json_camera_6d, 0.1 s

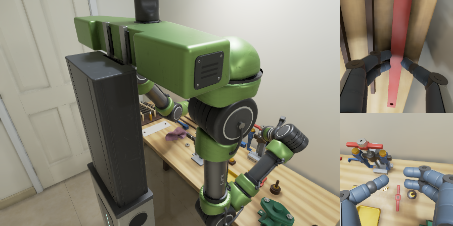R 462 119 915, 52 26 81, 75 32 -58, 23, tips 0 -21 130, 12 19 130, -12 19 131. L 256 67 1504, -4 89 46, 78 -25 57, 15, tips 0 16 144, 12 -16 146, -12 -16 146. Base. Camera 1679, -2 -87 -50
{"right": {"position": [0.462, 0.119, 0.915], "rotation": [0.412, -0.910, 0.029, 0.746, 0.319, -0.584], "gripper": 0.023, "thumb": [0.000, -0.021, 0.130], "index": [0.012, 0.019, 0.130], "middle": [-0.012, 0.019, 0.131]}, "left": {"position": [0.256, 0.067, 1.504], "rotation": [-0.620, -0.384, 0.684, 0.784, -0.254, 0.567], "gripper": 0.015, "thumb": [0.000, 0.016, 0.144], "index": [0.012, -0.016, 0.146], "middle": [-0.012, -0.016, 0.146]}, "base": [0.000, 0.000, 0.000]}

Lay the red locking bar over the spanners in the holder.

{"right": {"position": [0.462, 0.119, 0.915], "rotation": [0.412, -0.911, 0.029, 0.746, 0.319, -0.584], "gripper": 0.023, "thumb": [0.000, -0.021, 0.130], "index": [0.012, 0.019, 0.130], "middle": [-0.012, 0.019, 0.131]}, "left": {"position": [0.254, 0.067, 1.502], "rotation": [-0.620, -0.384, 0.684, 0.783, -0.250, 0.569], "gripper": 0.001, "thumb": [0.000, -0.013, 0.128], "index": [0.012, 0.008, 0.135], "middle": [-0.012, 0.008, 0.135]}, "base": [0.000, 0.000, 0.000]}
